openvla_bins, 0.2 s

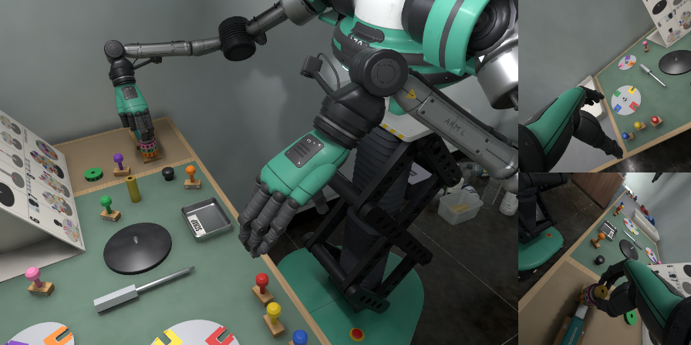R -314 -108 1079, 2 80 60, 46 52 -72, 23, tips 14 26 125, 24 65 125, 6 63 125, -10 43 56, -22 41 51. L 36 65 527, 3 80 61, 89 -30 35, 96, tips 15 12 123, 21 -106 124, 4 -106 125, -12 -107 122, -28 -104 102. Base. Camera 640, -2 -80 -60

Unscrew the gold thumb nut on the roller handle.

128 128 128 130 198 180 77 128 126 128 128 131 128 128 132 128 128 128 128 128 128 128 128 128 128 128 128 128 255 128 128 128 128 128 128 128 128 128 128 128 128 128 128 128 128 128 128
